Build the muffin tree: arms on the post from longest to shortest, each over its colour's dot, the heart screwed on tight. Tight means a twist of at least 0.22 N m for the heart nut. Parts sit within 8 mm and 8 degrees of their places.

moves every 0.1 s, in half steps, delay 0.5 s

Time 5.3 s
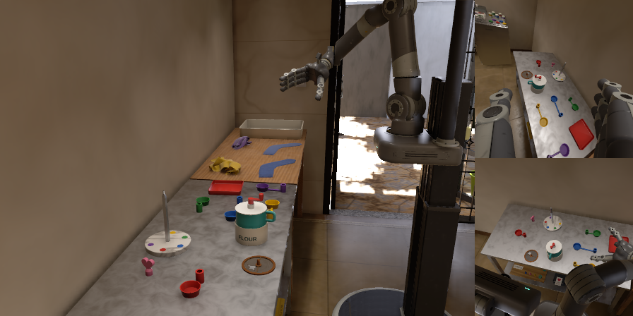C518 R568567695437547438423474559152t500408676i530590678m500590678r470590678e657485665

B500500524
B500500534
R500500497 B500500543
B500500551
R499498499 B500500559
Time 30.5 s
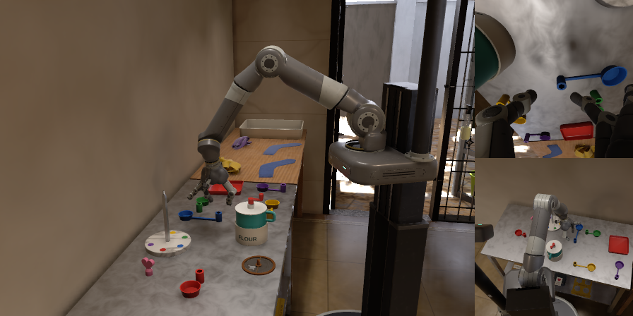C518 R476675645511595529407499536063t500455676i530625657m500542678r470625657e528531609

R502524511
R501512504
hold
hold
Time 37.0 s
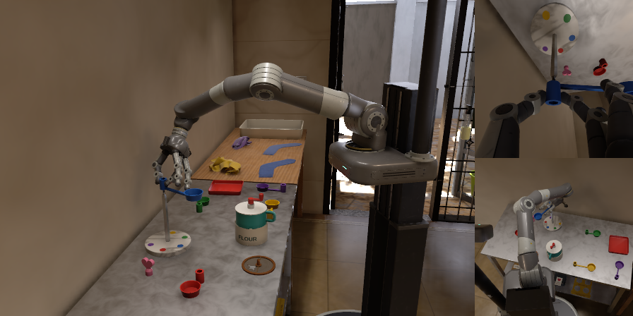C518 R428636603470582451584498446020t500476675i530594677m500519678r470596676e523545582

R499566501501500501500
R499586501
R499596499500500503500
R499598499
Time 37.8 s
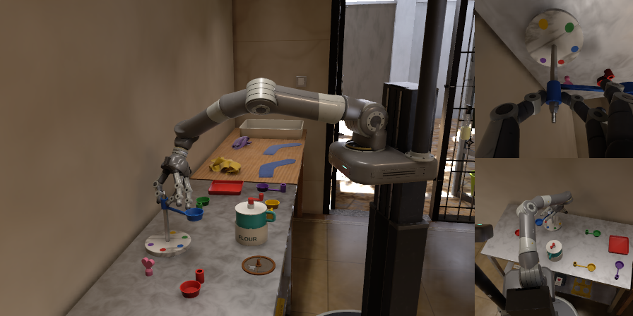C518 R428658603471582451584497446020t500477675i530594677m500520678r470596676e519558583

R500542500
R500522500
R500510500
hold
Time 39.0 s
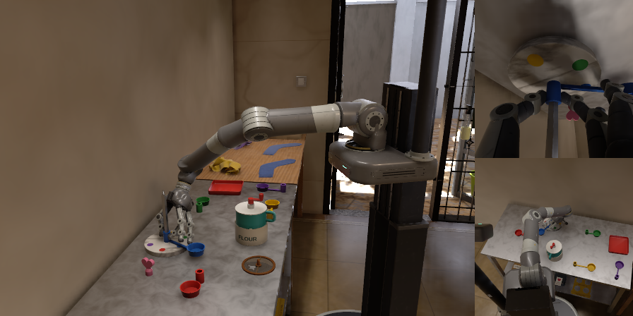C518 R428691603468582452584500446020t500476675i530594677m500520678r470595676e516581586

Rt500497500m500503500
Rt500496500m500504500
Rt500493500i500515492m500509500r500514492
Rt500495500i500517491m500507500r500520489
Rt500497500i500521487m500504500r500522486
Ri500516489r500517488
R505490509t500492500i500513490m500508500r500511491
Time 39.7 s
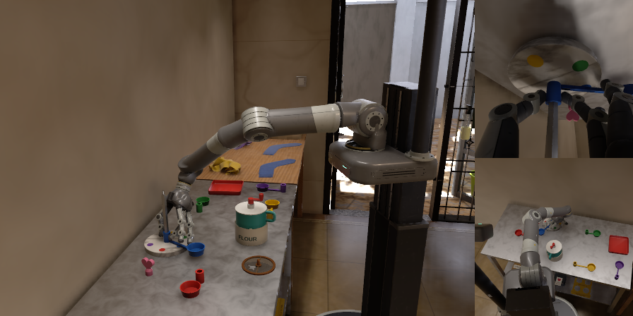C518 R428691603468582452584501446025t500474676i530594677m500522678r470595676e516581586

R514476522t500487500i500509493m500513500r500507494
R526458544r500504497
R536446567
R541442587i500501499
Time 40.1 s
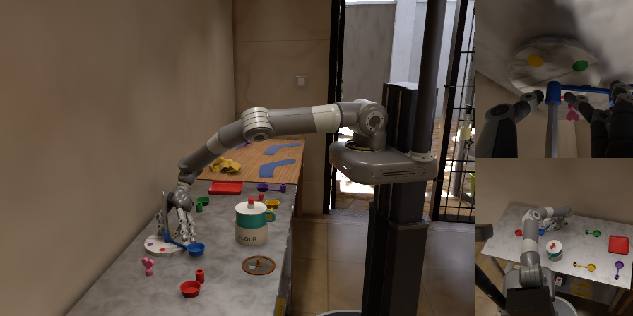C518 R428691603468582452584501446038t500468676i530610668m500530678r470613667e516581586

R544448600499502499500
R547458609500502497500e500474554
R545470613e501488561
R548478613501502499500e501492567
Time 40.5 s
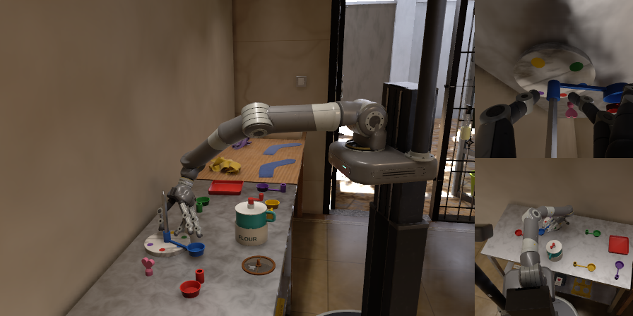C518 R431686608468582452584501445057t500459676i530624658m500540679r470624658e516576587

R554482610i500502498e504492567
R565484603501502499500
R577488595501504499500
R588490585
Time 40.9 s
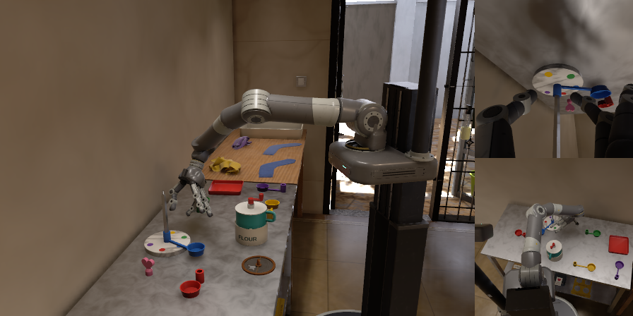C518 R440674629468582452583501444063t500456676i530623658m500542678r470625657e516567596

R598494576500504497500
R607496562e508488530
R614498548501504499500e506492522
R617502534
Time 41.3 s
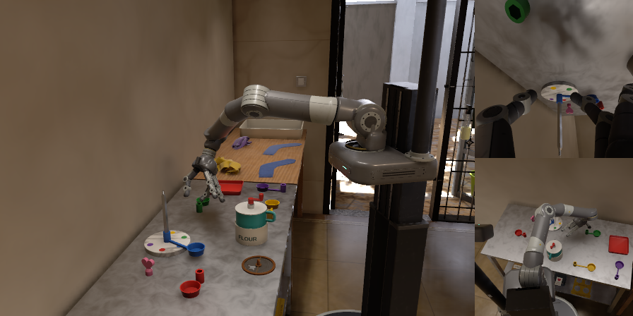C518 R453670654468582454582501443063t500456676i530623659m500542678r470625657e516565610

R619506522500502497500
R623510508502502496500
R622512492e500500500
R620514478500502497500e497508497
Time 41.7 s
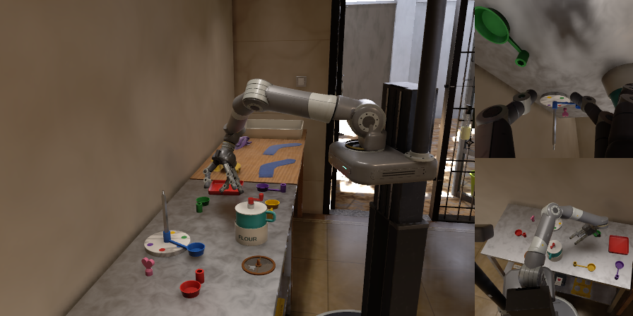C518 R474669671467583455581500441063t500456676i530623659m500542678r470625657e518561619

R618520469500504497500
R608534462
R596548457
R564552461500500497500
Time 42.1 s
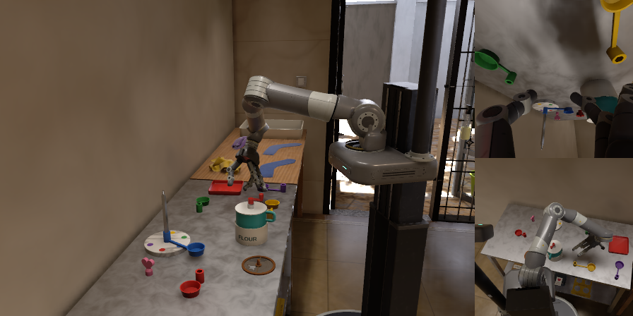C518 R501670676466584457579500439063t500456676i530623659m500542678r470625657e520559623

R531548472e492540494
R510538481e493534493
R502524490
R499512496
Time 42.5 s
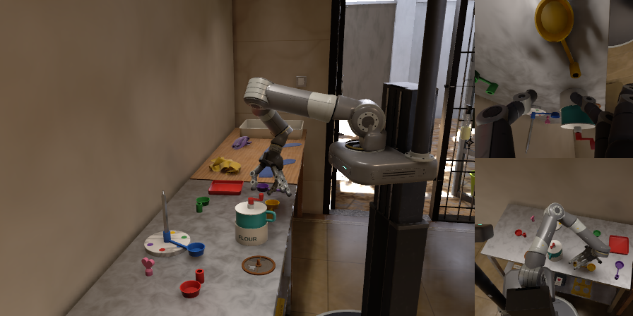C518 R527675670466584458578500437063t500456676i530623659m500542678r470625657e519561623

hold
hold
R499500499t500501500i500502498m500499500
R493512493t500509500m500490500
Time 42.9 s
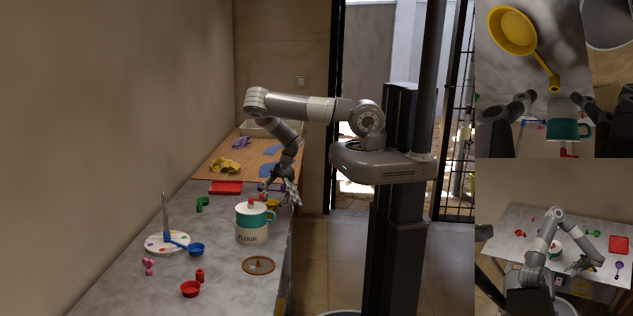C518 R536685663466585459577500437063t500456676i530623659m500542678r470625657e518569623

R488526487500502500500t500512500m500487500
R484534482t500512500m500487500
R485534481t500512500m500487500
R489526485501500501500t500512500m500487500
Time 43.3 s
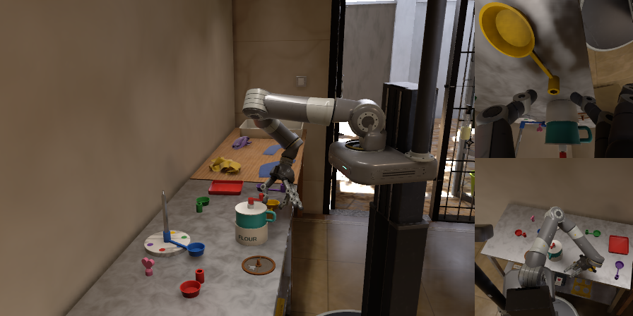C518 R536687663467585458578500437063t500456676i530623659m500542678r470625657e518570623

R493516493t500512500m500493500
R497506497t500505500m500494499
R499502499t500501500
Rt500506498i500501499m500485495r500498501
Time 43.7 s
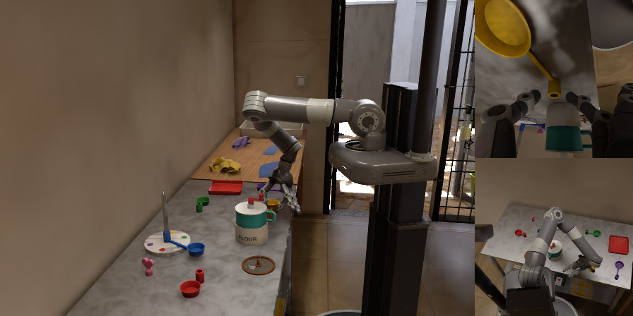C518 R534692660466585459577499436043t500465676i530622660m500531679r470625657e517573622

R500500500t500513494i500497502m500476490r500495505
Rt500517493i500493505m500473488r500492506
Ri500492506m500476489r500492506
R500496500t500516494i500495504r500492506
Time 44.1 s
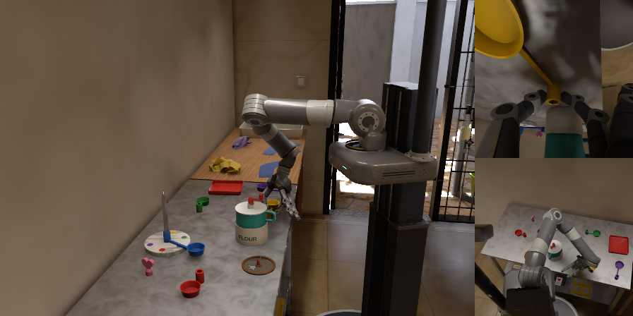C518 R532696658466585459577500436023t500476676i530622660m500522679r470625657e517575620

R499478499i500498501m500475489r500492505
R496454498r500492505
R485426492i500499500r500492505e500444467
R472406484i500495503r500492505e501428448
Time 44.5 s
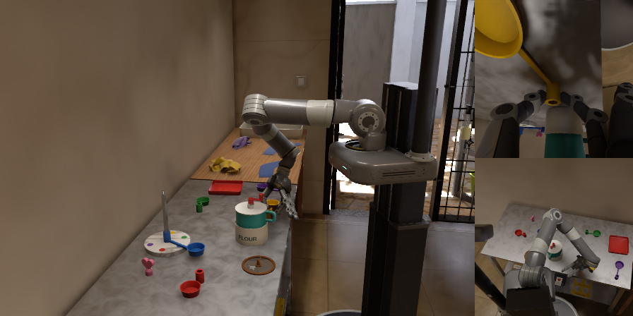C518 R532696658466585459577500436020t500476676i530616665m500519678r470620661e517575620

R453400475i500493504r500492505
R435406467i500493504r500492504
R420418459499498499500r500492504
R413426454i500496502r500493503e521438422
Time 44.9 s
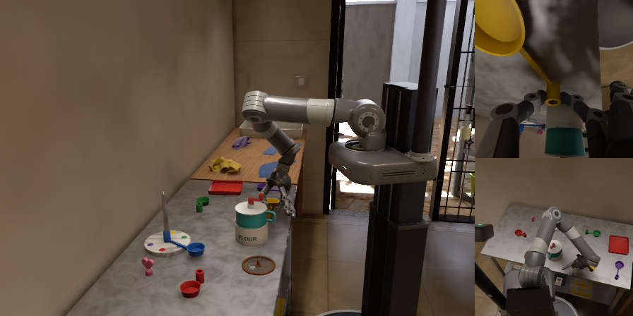C518 R531691658466585459577500436020t500476675i530609670m500519678r470610668e517571619

R408432451500498500500
R405438451
R405440451499498501500i500497501m500475490
R405442451e525466450
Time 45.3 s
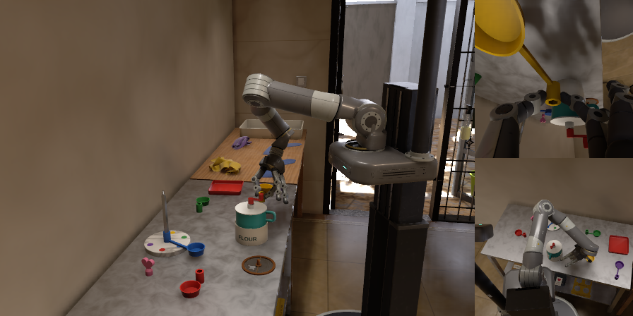C518 R522670653466585459577500436020t500476675i530603673m500519678r470601673e519553605

R402446451500498503500e522476453
R401448449i500497501e520478463
R401448449m500476490e517482471
R401452449500498500500e513488475
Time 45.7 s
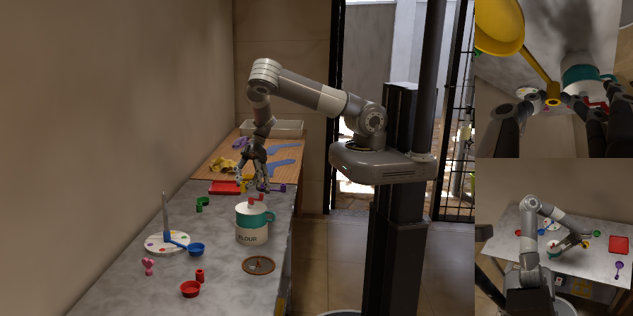C518 R501654642467585459578500437020t500476675i530599675m500519678r470595676e524540589

R398456446e508496482
R397460445e502502487
R395464446e496510493
R397472448500498503500e490520498
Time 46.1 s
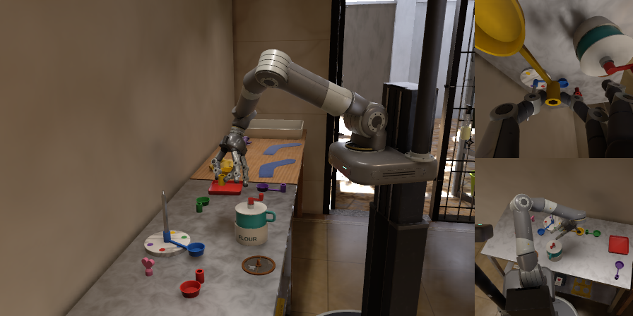C518 R480642631467585458579500438020t500476675i530596676m500519678r470594676e529533579

R399490448
R406508453
R428518465
R453524478
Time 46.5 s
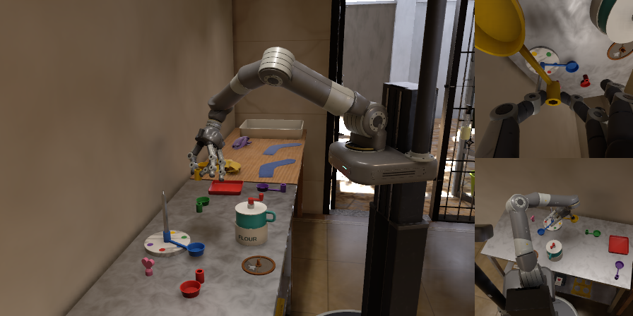C518 R457632619468585458579499439020t500476675i530595676m500519678r470594676e531532575

R475520487
R490512495
R497506500
hold
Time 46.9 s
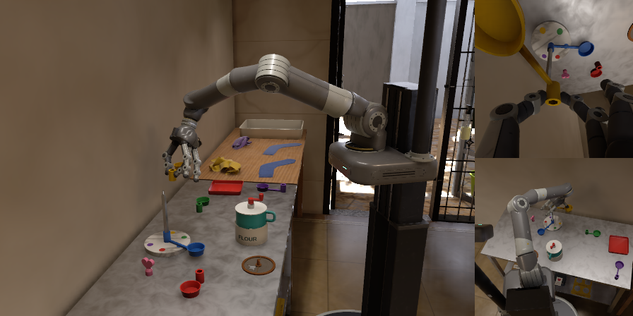C518 R435629607469585458580499440020t500476675i530595676m500519678r470594676e527539576

hold
hold
hold
hold
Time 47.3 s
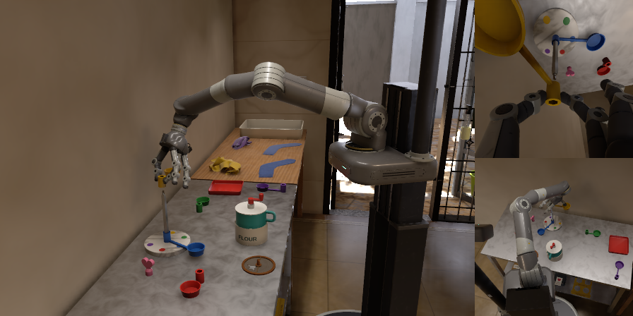C518 R428633603468585458580500440020t500476675i530595676m500519678r470594676e525544577

R500498503
hold
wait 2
R501508499503498497500
R503518494506496497500
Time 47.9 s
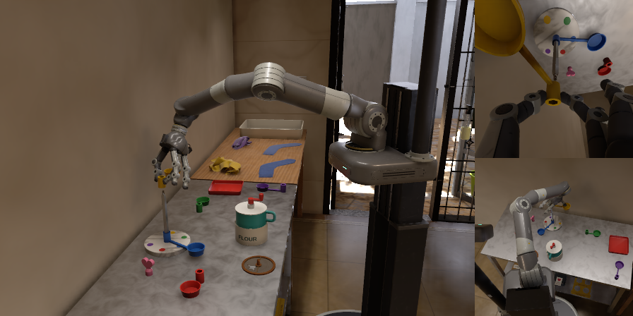C518 R428633604468585458580500440020t500476675i530595676m500519678r470594676e525544577

R503526494504496499500
R501528499
R501528501
R501528501
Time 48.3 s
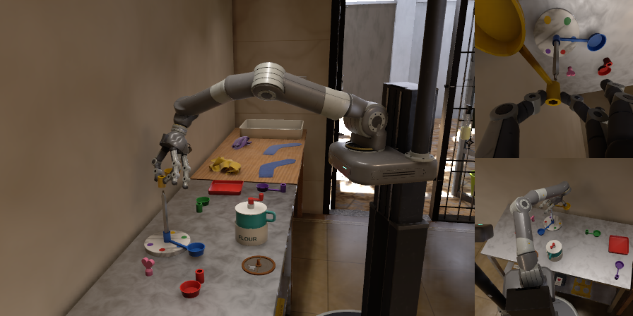C518 R428633604468585458580500440020t500476675i530595676m500519678r470594676e525544577

R501530499
R501534499e493522495
R500546500e489532497
R499560501e487538501
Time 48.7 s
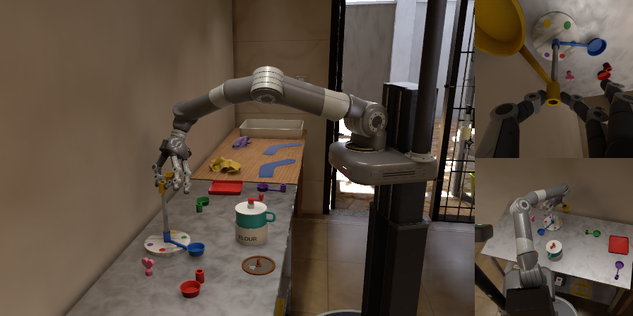C518 R428639603470586459581501442020t500476675i530595676m500519678r470594676e524547576

R500576500499500501500e486546505
R500586500
R500590500499500501500
R500586500
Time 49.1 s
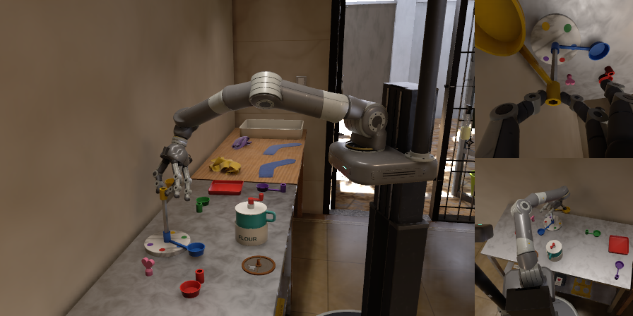C518 R428646603470586459581501442020t500476675i530595676m500519678r470594676e522551576

R501572501499502501500
R500554500
R500534500
R500518500
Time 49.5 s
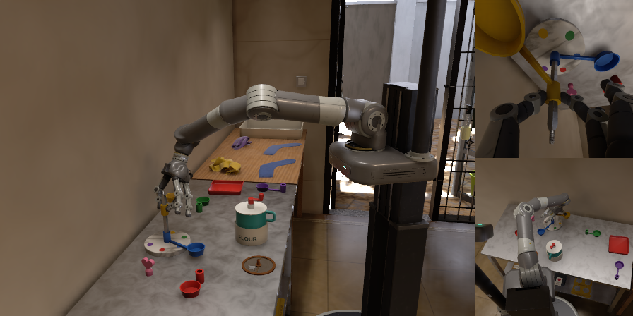C518 R428664603470586458581500442020t500476675i530595676m500519678r470594676e519561577

hold
hold
R500500500
hold
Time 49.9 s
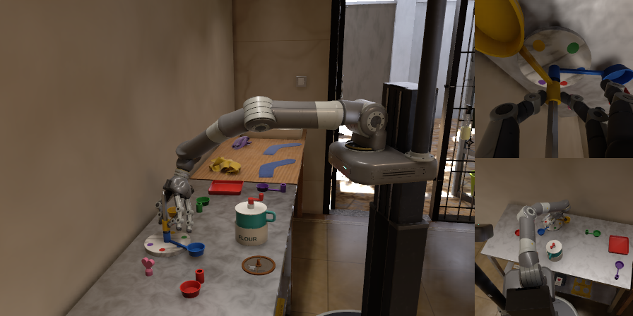C518 R428679603469585457581500441020t500476675i530595676m500519678r470594676e517571580

R500500500499500501500t500511496m500482493
R500502500t500504499m500494498
Rt500499500m500501500
R500502500t500498500m500502500
Rt500497500m500503500
Rt500496500m500503500
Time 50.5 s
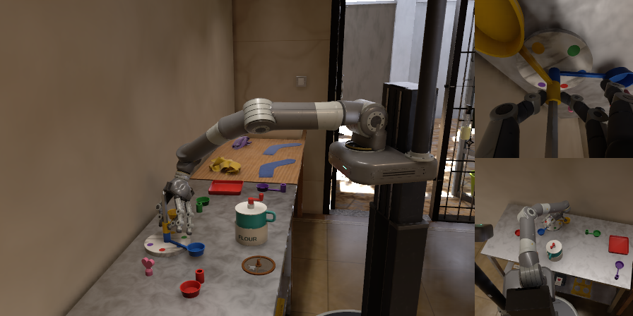C518 R428680603469585457581500441020t500476675i530595676m500519678r470594676e517572580

Rt500492500i500514493m500509500r500514493
Rt500495500i500520489m500507500r500517491
Rt500497500i500522486r500521488
Ri500516489r500518488
